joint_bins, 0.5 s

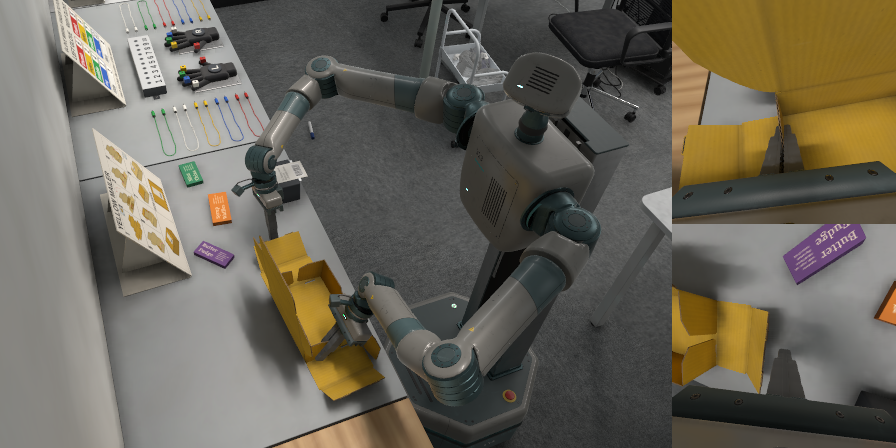R joints 80 54 -95 96 -85 69 -145, 603 -296 34, -2 26 -97, 7 -96 -26, 0. L joints 85 29 -115 119 38 -76 107, 609 115 19, 55 2 -84, 4 -100 0, 3. Torso joints 720. Base. Camera 916 844 1427, -27 -60 -75, -93 37 4

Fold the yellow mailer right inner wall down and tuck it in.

119 125 133 125 138 116 122 0 128 128 128 128 128 128 128 8 128 128 128 128
